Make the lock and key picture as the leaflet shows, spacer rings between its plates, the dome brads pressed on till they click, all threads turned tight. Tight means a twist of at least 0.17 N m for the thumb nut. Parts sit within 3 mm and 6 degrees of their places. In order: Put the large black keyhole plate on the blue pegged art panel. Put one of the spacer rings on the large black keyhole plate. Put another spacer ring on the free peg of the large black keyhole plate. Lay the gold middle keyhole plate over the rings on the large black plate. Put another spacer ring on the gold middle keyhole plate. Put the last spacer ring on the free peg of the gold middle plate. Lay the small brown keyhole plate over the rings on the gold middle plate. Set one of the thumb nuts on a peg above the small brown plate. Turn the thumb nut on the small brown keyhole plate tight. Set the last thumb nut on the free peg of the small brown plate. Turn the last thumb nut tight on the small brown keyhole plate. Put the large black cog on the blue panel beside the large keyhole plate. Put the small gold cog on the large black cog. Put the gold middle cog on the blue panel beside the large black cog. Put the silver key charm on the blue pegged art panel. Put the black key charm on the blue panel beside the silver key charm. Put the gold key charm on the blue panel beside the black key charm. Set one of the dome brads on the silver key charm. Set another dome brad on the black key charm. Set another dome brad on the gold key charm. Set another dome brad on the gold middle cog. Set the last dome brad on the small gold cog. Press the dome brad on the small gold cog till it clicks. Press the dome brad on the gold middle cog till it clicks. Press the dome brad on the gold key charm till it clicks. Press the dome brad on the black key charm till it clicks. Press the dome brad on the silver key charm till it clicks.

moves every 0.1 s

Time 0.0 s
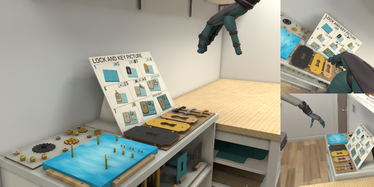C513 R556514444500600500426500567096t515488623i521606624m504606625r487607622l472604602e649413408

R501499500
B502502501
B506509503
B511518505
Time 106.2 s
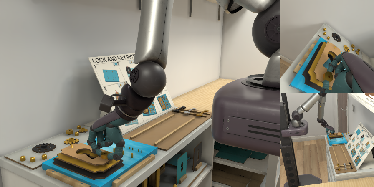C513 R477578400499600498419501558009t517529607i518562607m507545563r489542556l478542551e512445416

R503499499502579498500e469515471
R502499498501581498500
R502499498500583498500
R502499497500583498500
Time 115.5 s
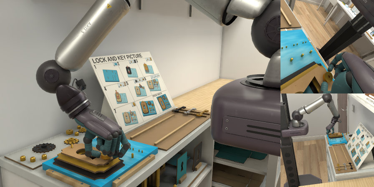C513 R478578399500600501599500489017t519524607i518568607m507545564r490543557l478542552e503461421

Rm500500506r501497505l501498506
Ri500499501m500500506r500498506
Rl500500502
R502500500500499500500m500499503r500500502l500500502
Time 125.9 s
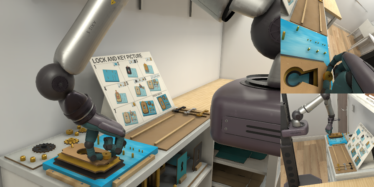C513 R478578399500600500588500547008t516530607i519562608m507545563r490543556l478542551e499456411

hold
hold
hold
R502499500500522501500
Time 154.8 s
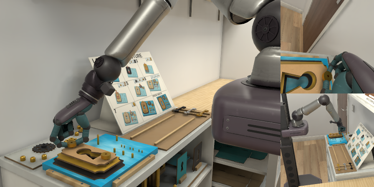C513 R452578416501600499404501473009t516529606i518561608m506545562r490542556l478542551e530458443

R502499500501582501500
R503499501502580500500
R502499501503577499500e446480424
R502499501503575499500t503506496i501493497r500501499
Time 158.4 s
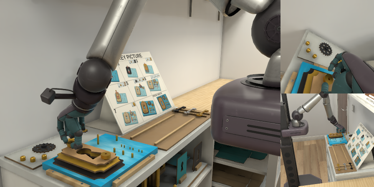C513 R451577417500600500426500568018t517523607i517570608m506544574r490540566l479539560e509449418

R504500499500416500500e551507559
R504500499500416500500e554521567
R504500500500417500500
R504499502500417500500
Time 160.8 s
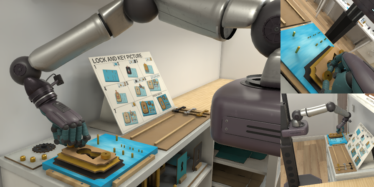C513 R452578415500600500593501463010t517529606i518563607m507544569r490540562l479540555e500483430

R500499501500568500500t500501499m500500497r500500497l500500498
R500499501499577500500i501496499m500500497r500500497l500500498e543496540
R499499501499582500500t501503499i500495498m500500497l500500498
R500499501499584500500t501504499m500500497r500501498l500501498
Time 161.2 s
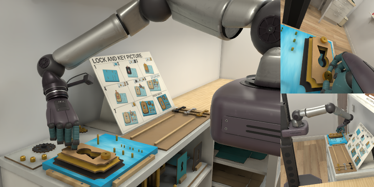C513 R451578416500600501538501407010t516529606i518563607m507544565r491540559l479540553e511482441

R500498501499584500500i501494497
R501499501499584501500t501505498m500501498r499501498l500501499
R501499501499584501500r499501499l500501499
R501499502499584501500r499501499
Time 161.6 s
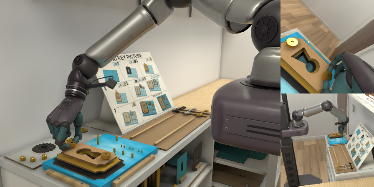C513 R451578416501600501451502413010t517529606i518563607m507545563r490541557l479541551e527472449

R501499501499584501500r500501499l500501499
R502499501499584501500
R502499500500584501500
R502499500501584501500e455455436
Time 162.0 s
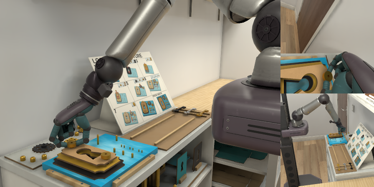C513 R452578416501600499404501472009t516529606i518562606m507545563r490542556l478542551e528457441

R502498501502583501500
R502498502503581500500t502505497i500496499r500501500e446477426
R502498502503579499500
R502498501503578499500e456499442
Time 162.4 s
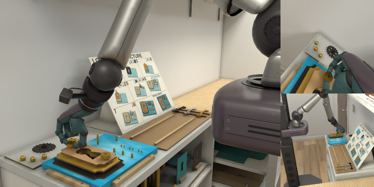C513 R452578417500600498417501556010t516529607i518562607m507545563r490543556l478542551e513448421

R502498501502580499500
R503499500501581498500t503506496
R502499499500583498500
R502499498500583498500
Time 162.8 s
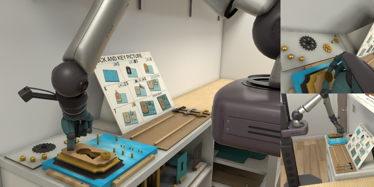C513 R452578416498600500488500599010t517529607i518562607m507545563r490543556l478542551e502452410

R502499498500584498500
R502499498499584498500
R501499498499584498500
R501499498499583499500t501504497i500497499
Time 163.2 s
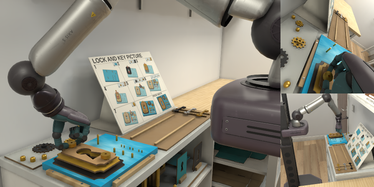C513 R452578416499600501578500563009t517530606i518563607m507545563r490543556l478542551e495463410

R500499498499581499500t500501499i500498499
R500499499499575499500t500498501i500501500e504535533
R501499499498554499500t500496501i500502500
Rt500494500i500504500
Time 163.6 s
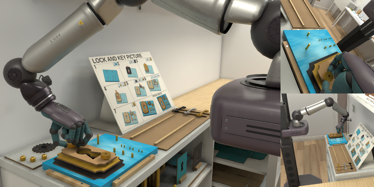C513 R452578416500600501600500494013t517527607i518565607m507545563r490543556l478542551e494474418

R501499499499513500500t500494500i499506500m500499505r500500503l500498504
Rt500497499m500498507r500499504l500499503
R501499500500502500500i499502500m500498508r500498507l501498506
Rt500501500m500500506l500500503
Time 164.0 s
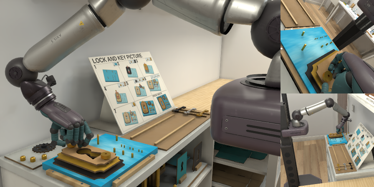C513 R452578415500600500599500487019t517523606i517570608m507542571r490541562l479540556e495475420

Rt500501500m500501504r500501503l500500503
R501499500500496500500r500500502l500500502
R502499501500478501500r500500502
R502499501500456501500r500499502
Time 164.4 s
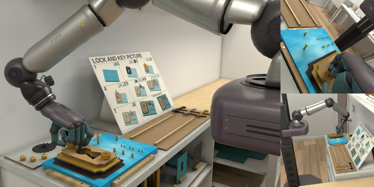C513 R452578416500600500600500498018t517524606i517570607m507544574r490541565l478540558e495475420

R503499501500436500500m500500501l500500501
R502498501500425500500
R502498501500419500500l500499501
R501498502501417500500
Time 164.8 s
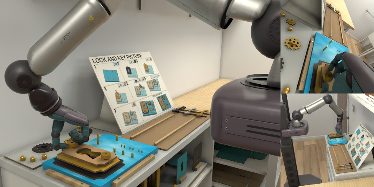C513 R453578416499600499572501569018t517524606i517570607m507544574r490541566l478539559e495467414

R501498502501417500500
R501498501501417500500l501500500
R501498501500417500500
R501499500500416500500
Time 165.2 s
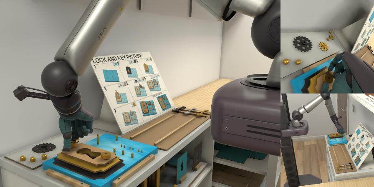C513 R452578417500600500491500600018t517524606i517570607m507544574r490541566l479539559e501455413

R501499499500416500500
R502499498500417500500
R503499498500417500500e542491541
R505500498500417499500
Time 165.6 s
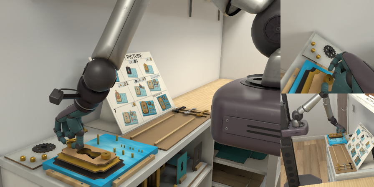C513 R451578416500600500423500564019t518523607i517570607m507544574r490541566l479539559e511448419

R505500500500417500500
R504500500500416500500
R504499501500417500500t499501500e550543567
R504499503500417501500e537551557
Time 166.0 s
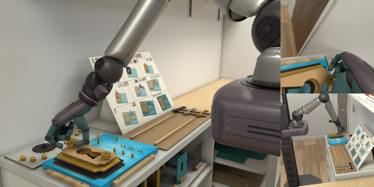C513 R451578415501600500402501480019t518523607i517570607m507544574r490541566l479539559e526454438

R503499505500417501500
R502499504499417501500t499501499
R502499503499417501500
R502499502499417500500
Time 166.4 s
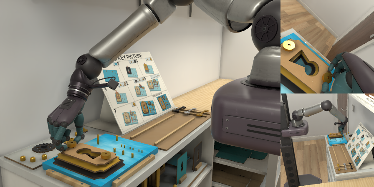C513 R451578416499600501465501406018t516524606i517570607m507544574r490541566l479539559e529470449

R503499500499417499500
R503499500499417499500
R503499500500417498500
R502499500500418498500t501504500i500495500
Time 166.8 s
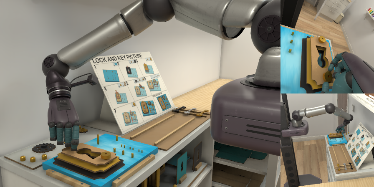C513 R452578416498600500551501414017t516524606i517570607m507544574r490541566l479539559e514482443

R502499499500420498500
R502499499500426498500i501495500
R502498500500446498500t501502500i501495500
R502498500t500497500i501495500
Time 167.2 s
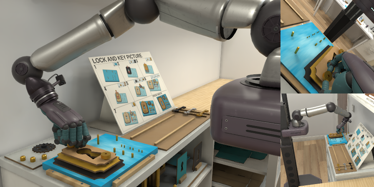C513 R452578415499600499594500466012t518527606i518564608m507544574r490541566l479539559e501484432

R502499500501487499500t499499500i500499499
Rt499503499i500497498m500500498r500500499l500500499
Rt500507498i501495497m500500497r500500497l500500497
Rt501504499i501496498m500500497
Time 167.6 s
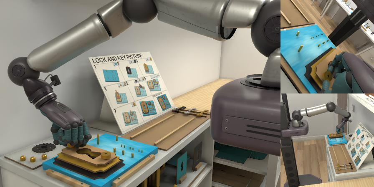C513 R452578415500600500597500477010t517528606i518564608m507544572r490540564l479539557e500483430

Rt500501500i500497499m500500497r500500497l501500497
Rm500500497r500500497l501501498
Rm500500497l500501498
R502499500m500500497r500500497l500500498
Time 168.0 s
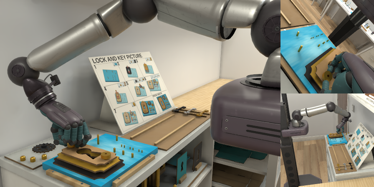C513 R452578415500600500597500477011t517528606i518564608m507544568r490540561l479540555e500483430

hold
Rm500500497r499501498l500501498
hold
hold
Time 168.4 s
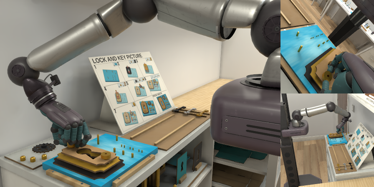C513 R452578415500600500597500477011t517528607i518564608m507544565r490541558l479541553e500483430

R502499500500522501500
R501499500500545501500t500501498i501497498m500501500r500501499
R501499501500566501500t500502498i501496498m500501499
R500499502499576500500t501503498r500501499l500501499e541498539
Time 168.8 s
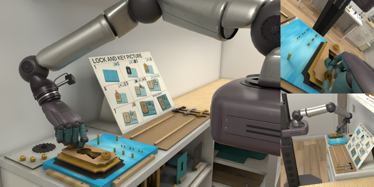C513 R452578415499600501577501437010t517528606i518562607m507545565r490542558l478541552e503483434

R500498502499581500500t501504499i501496499m500500498r500501498
R500498502499583500500t501504498i501495498
R500498502499584500500t501504498l500500499
R500498501499584501500
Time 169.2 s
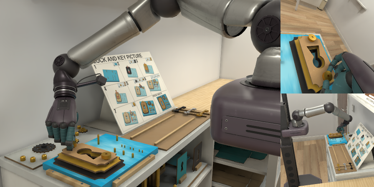C513 R451578416501600502501502400009t517530606i518563607m507545563r490543556l478542551e518479446

R501498501499584501500
R501499501499584501500
R502499501499584501500
R502499501499584501500
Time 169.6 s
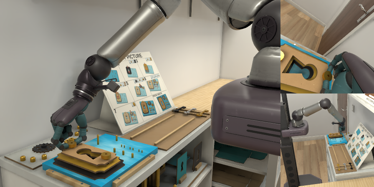C513 R452578416501600500422501437009t517530606i518563607m507545563r490543556l478542551e531466448

R502499500500584501500
R502499501501584501500e458453439
R502498501502582501500
R502498502502580500500e446473426
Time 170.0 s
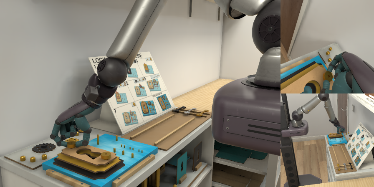C513 R452578416500600497402501520009t516529606i518562607m507545563r490543556l478542551e522451433

R502498502503578500500
R502498502503577499500e454495438
R502498501503578499500
R502499500502580498500
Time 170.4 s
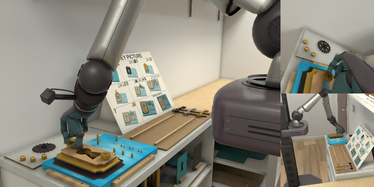C513 R452578417499600499440500580009t516529607i518562607m507545563r490543556l478542551e508448414

R502499499501582498500
R502499499500583498500t502505496
R502499498499584498500
R502499498499584498500
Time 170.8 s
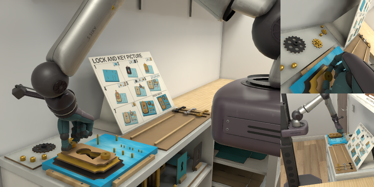C513 R453578416498600500523500597009t516529606i518562607m507545563r490543556l478542551e498456408

R502499499499584499500
R501499499499584499500t502504498i500495498
R501499499499582499500t501502499i500497499
R500499499499579499500t499499500i500499500e502539534
